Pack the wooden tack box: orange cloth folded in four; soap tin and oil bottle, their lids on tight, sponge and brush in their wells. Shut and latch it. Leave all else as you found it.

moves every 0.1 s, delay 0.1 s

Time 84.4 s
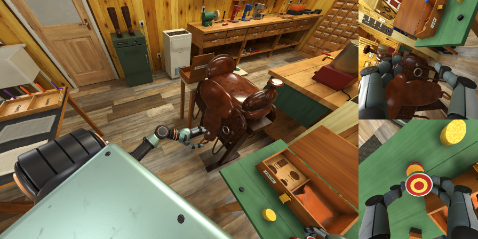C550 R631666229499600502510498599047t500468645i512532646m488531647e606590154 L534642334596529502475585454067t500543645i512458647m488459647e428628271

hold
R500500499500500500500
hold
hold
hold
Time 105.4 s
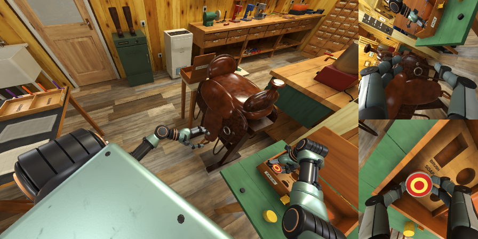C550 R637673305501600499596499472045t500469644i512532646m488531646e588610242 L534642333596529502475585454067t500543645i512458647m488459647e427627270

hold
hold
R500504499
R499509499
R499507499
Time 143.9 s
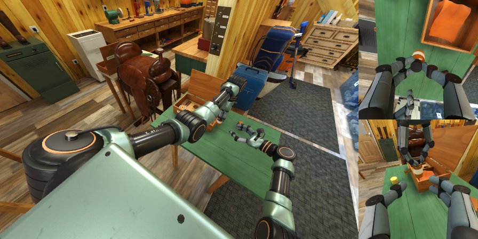C550 R583640348443526578581501558046t500468645i512530646m488531647e575622235 L567637370500600501545499589009t500513643i512485646m488488645e513587314

Lt500473485i500527486 B503507487
B507514472
L502502503 B511521458
B514528446
B517532438
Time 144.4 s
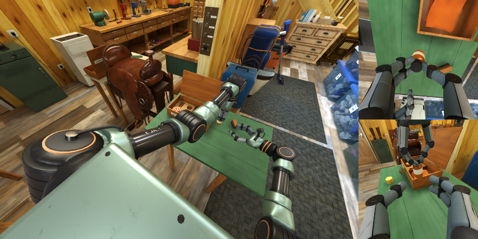C550 R582639349443526578581501558046t500468645i512530646m488531647e575622237 L567636370500600501545499589009t500513643i512485646m488488645e512587314

B519535432
Lt500478489i500523489m500517493 B519536429
Lt500482492i500519491m500513495 B519536427
B519534431
B517531437
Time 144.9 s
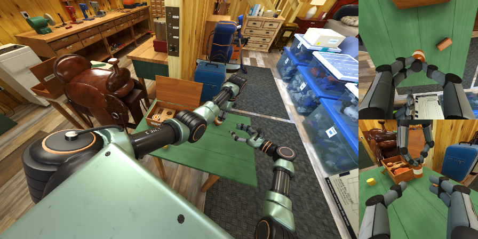C550 R583639348443526578581501558046t500468645i512530646m488531647e576622236 L567637370500600501545499589010t500514643i512486646m488488645e512587312

B514527447
B511521456
B508513470
B505505484
hold
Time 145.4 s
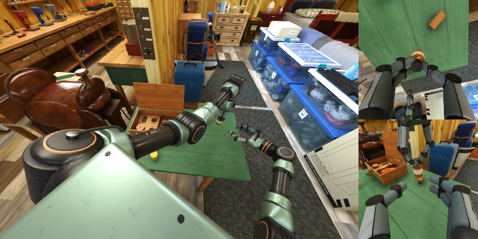C550 R581640347443526578581501558046t500468645i512530646m488531647e572622234 L565637369500600501545500589010t500514644i512486646m488488645e510588312

hold
hold
hold
hold
hold
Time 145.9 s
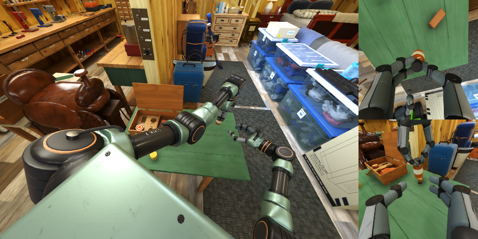C550 R580640348443526578581501558046t500468645i512530646m488531647e572622235 L565637370500600501545499589010t500514644i512486646m488488645e510588313

hold
hold
L492500502497495498500
L481501506494490496500
L468504513492485494500
L457506518492479494500
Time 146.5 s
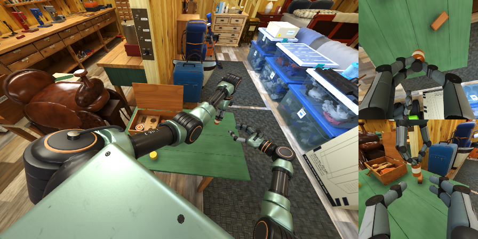C550 R580640348443526578581501558046t500468645i512530646m488531647e571622235 L561637371503600497538502592010t500514644i512486646m488488645e507591315

L450509520494477495500
L449510519496477496500
L448511518497477498500
L446511517498477499500
L445511514499478500500
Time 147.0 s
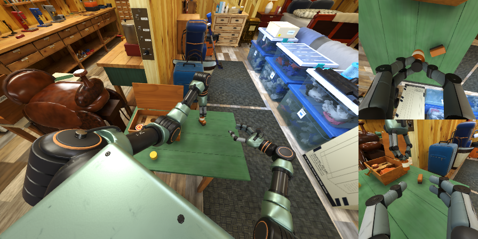C550 R581640348443526578581501559046t500468645i512530646m488531647e572622235 L535642381515598491498510600010t500514644i512486646m488488645e486603321

L445510512499479501500
L446509510500481501500
L446508507501482502500
L444507504501482503500
L445506502500483503500
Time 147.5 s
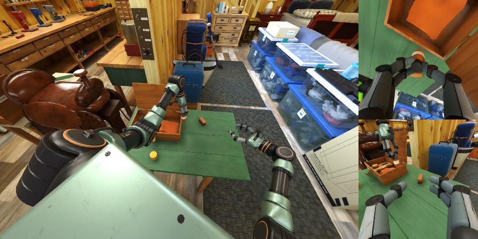C550 R581640348443526578581501559046t500468645i512530646m488531647e572622235 L504647387516599497460510591010t500514644i512486646m488488645e460611321

L445505499500484504500
L444504496501484505500
L444502493501486505500
L446500490500488505500
L450499487499490506500
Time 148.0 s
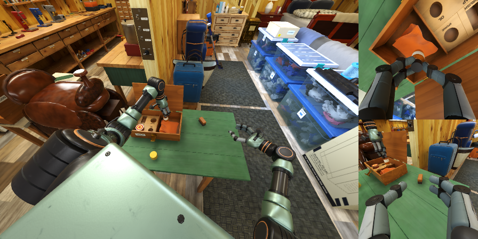C550 R581640348443526578581501559046t500468645i512530646m488531647e572622235 L473650386509600502434505575010t500514644i512486646m488488645e431609317

L456498485498492506500
L468498487498494504500
L479498491498496503500
L490499496
hold
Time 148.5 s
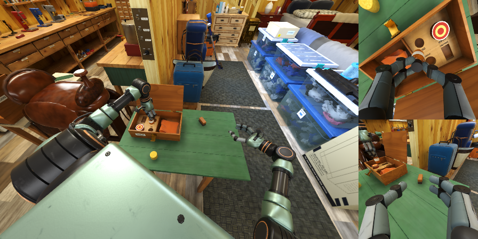C550 R581640348443526578581501559046t500468645i512530646m488531647e572622235 L452649380501600501424500565010t500514644i512486646m488488645e409597313

hold
hold
hold
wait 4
L500498499
hold
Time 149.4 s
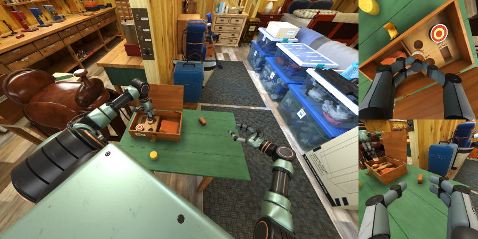C550 R581640348443526578581501558046t500468645i512530646m488531647e572622235 L451649380500600500424500565010t500514644i512486646m488488645e408597313

L500499499
hold
hold
L501500499
L495505494501500498500
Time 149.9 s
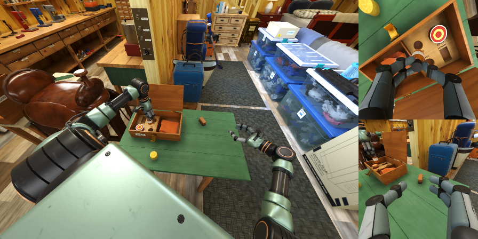C550 R581640348443526578581501558046t500468645i512530646m488531647e572622235 L451649379500600500424500565010t500514644i512486646m488488645e407596313

L491512490501500495500
L493523491t500479490i500520490m500514494
L498531496500500498500t500481491i500519491m500513494
L501533499
L502527501
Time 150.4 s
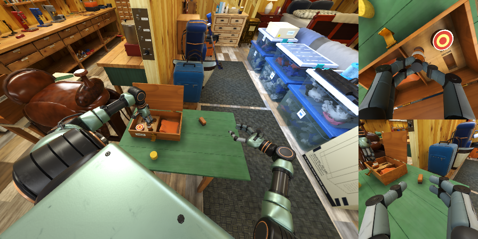C550 R581640348443526578581501558046t500468645i512530646m488531647e572622235 L448660376506600501424504565010t500514644i512486645m488488645e402593309

L501518500
L501511499
L501505499
hold
hold
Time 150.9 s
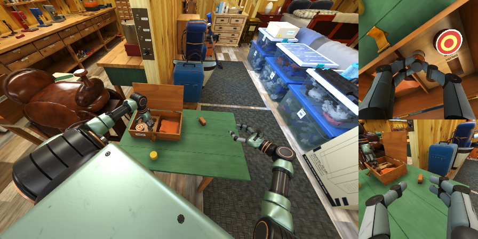C550 R581640348443526578581501558046t500468645i512530646m488531647e572622235 L448668376506600501424504565010t500514644i512486645m488488645e406600307

hold
L501505500
L501510500
L502507500
L502502500
hold
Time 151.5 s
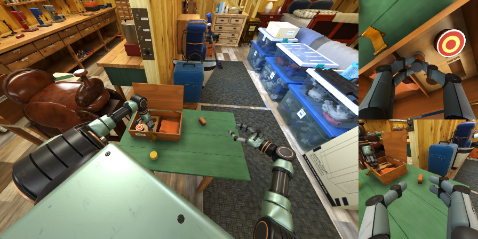C550 R581640348443526578581501558046t500468645i512530646m488531647e572622235 L448670376506600501424504565010t500514644i512486645m488488645e407602306

hold
Lt500490496i500510496m500507498
Lt500500499i500501500m500501500
Lt500501500i500499500m500498500
Lt500502500i500497500m500497500
Lt500502500i500497500m500496500
Lt500502500
Lt500502500i500498500
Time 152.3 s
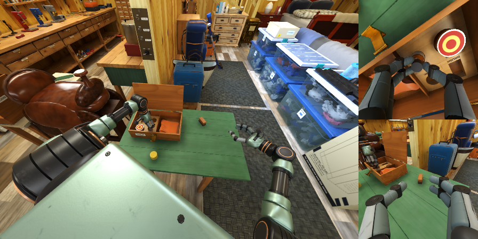C550 R581640348443526578581501558046t500468645i512530646m488531647e572622235 L448670376506600501424504565016t500517644i512483646m488485646e407602306

Lm500498500
Lt500502500i500498500m500497500
Lt500502501m500497501
Lt500502501m500497501
Lt500502501
hold
L501494500t500509500i500491500m500491500
L501485500t500517500i500482500m500483500
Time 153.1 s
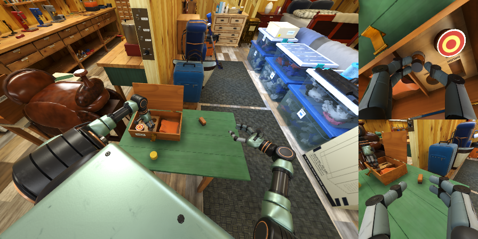C550 R581640348443526578581501558046t500468645i512530646m488531647e572622235 L448670376506600501424504565025t500522645i512480646m488480647e407602306

L502475498500498501500t500519500i500481500m500481500
L503465493500493501500
L506471482499484501500i500493500
L510489468499473503500
L513502459498464504500
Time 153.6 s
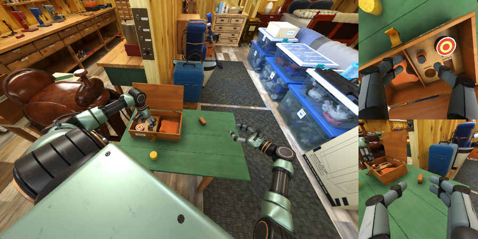C550 R581640348443526578581501559046t500468645i512530646m488531647e572622235 L449657370503600502414502550064t500541645i512460646m488460647e400591308

L514506457498461504500
L514508455498458504500
L514508454498458504500
L515508454498458504500
L514508455498458504500
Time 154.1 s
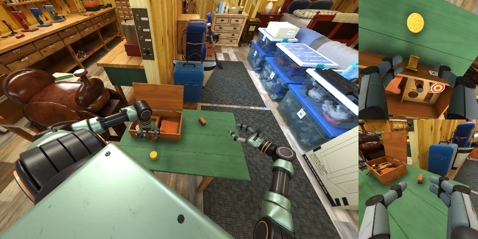C550 R581640348443526578581501559046t500468645i512530646m488531647e572622235 L456661346495600498403495478065t500542645i512460646m488460647e396593301

L513506460499462504500
L510505469499471503500
L507504480499481502500
L504502491499491501500
hold
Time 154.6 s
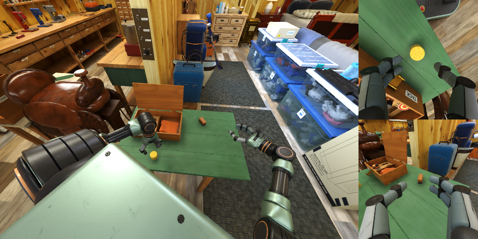C550 R581640348443526578581501559046t500468645i512530646m488531647e572622235 L461663329493599493428490431065t500542645i512460646m488460647e400605289

hold
hold
hold
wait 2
L503501500
hold
